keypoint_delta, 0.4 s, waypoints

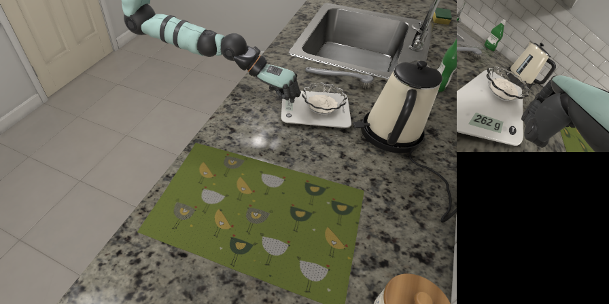R 183 654 825, 35 93 -14, 85 -37 -36, 0, tips 28 41 81, 21 49 125, 5 44 75, -11 40 66, -27 38 60. Base. Camera 738, -1 73 68, 100 1 0

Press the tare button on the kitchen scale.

R499503500t498500499i500500500m500500500r500500500l500500500 B500500500
